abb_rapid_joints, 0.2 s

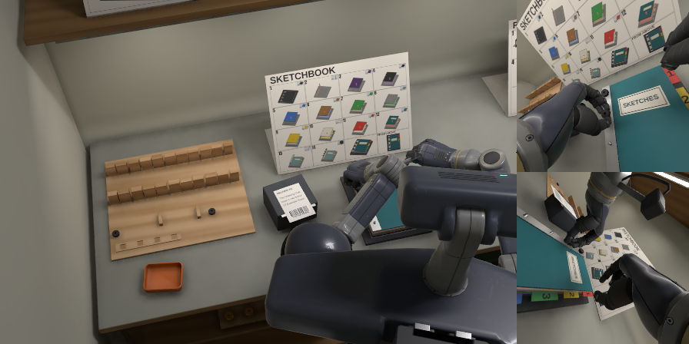R joints 2 49 -19 42 78 -61 -98, 659 26 96, 38 41 -83, 4 89 46, 9, tips 15 30 124, 15 64 126, 6 44 74, -10 40 66, -21 39 60. L joints 3 34 -31 77 -17 -92 65, 576 153 63, 0 0 -100, -74 -67 0, 13, tips 15 -33 124, 24 -62 125, 6 -61 125, -10 -40 65, -22 -39 58. Torso joints 602. Base. Camera -494 141 1422, 61 18 -77, 23 -97 -4
T_ROB_R: MoveAbsJ [1.7,48.6,-18.9,41.9,78.3,-60.6,-98.3], vmax, fine, tool0;
T_ROB_R: g_MoveTo 9.1;
T_ROB_R: Set_thumb [14.9,29.6,124.2];
T_ROB_R: Set_index [15.2,63.6,125.5];
T_ROB_R: Set_middle [6.4,43.8,74.1];
T_ROB_R: Set_ring [-9.6,40.0,66.2];
T_ROB_R: Set_little [-21.3,39.3,59.6];
T_ROB_L: MoveAbsJ [2.9,34.5,-30.9,77.4,-17.2,-92.5,64.9], vmax, fine, tool0;
T_ROB_L: g_MoveTo 13.4;
T_ROB_L: Set_thumb [15.5,-33.2,124.3];
T_ROB_L: Set_index [23.5,-62.1,125.5];
T_ROB_L: Set_middle [6.2,-61.0,125.4];
T_ROB_L: Set_ring [-9.9,-40.4,64.6];
T_ROB_L: Set_little [-21.6,-39.5,58.3];
Set_torso [601.7];
Set_base [0.0,0.0,0.0];

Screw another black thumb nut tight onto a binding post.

T_ROB_R: MoveAbsJ [1.7,48.6,-18.9,41.8,78.3,-60.6,-98.4], vmax, fine, tool0;
T_ROB_R: Set_thumb [14.9,29.9,124.2];
T_ROB_R: Set_index [15.5,63.7,125.7];
T_ROB_R: Set_middle [6.4,43.7,74.1];
T_ROB_R: Set_ring [-9.6,40.0,65.8];
T_ROB_R: Set_little [-21.1,39.3,59.7];
T_ROB_L: MoveAbsJ [8.0,31.7,-33.0,81.9,-12.6,-86.0,52.2], vmax, fine, tool0;
T_ROB_L: g_MoveTo 0.0;
T_ROB_L: Set_thumb [16.0,-43.6,121.4];
T_ROB_L: Set_index [22.5,-56.2,123.5];
T_ROB_L: Set_middle [6.5,-56.1,123.3];
T_ROB_L: Set_ring [-9.9,-40.2,61.8];
T_ROB_L: Set_little [-20.5,-40.3,55.8];
Set_base [-0.1,0.1,0.0];
